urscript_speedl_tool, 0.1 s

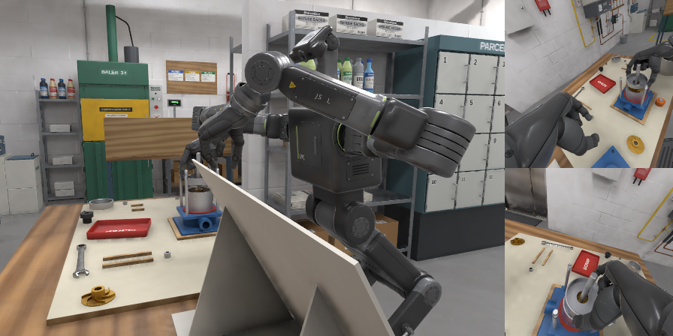R -152 185 990, 1 94 -35, -99 -4 -12, 49, tips 16 2 124, 15 87 125, 6 45 63, -10 43 56, -22 42 51. L -61 110 747, 6 94 34, 99 0 -16, 15, tips 15 -26 124, 15 -68 125, 7 -44 74, -10 -40 66, -21 -39 59. Base. Camera 343, 0 16 99, 100 -1 0

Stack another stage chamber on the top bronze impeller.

speedl(in_tool([-0.017, -0.002, 0.047, 0.00, 0.00, 0.00]), a=5) # right
rq_move(165) # right
set_thumb([0.000, 0.000, 0.000]) # right
set_index([0.000, 0.000, 0.000]) # right
set_middle([0.000, 0.000, 0.000]) # right
set_ring([0.000, 0.000, 0.000]) # right
set_little([0.000, 0.000, 0.000]) # right
speedl(in_tool([0.000, 0.000, 0.000, 0.00, 0.00, 0.00]), a=5) # left
rq_move(214) # left
set_thumb([0.000, 0.000, 0.000]) # left
set_index([0.000, 0.000, 0.000]) # left
set_middle([0.000, 0.000, 0.000]) # left
set_ring([0.000, 0.000, 0.000]) # left
set_little([0.000, 0.000, 0.000]) # left
set_base([0.000, 0.000, 0.00])
